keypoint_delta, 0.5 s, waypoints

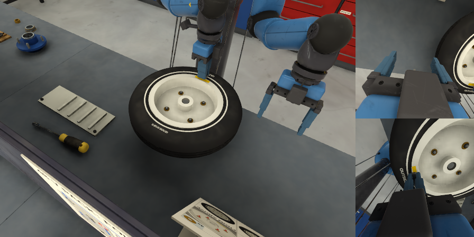R 96 479 586, 0 100 -1, -53 -1 -85, 9. L 279 455 374, -13 97 -21, -85 0 53, 94. Base. Camera 638, 2 77 64, 100 -3 0

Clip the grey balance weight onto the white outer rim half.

R500514497496500495505500510 L500500500497500502504500498 B500500500
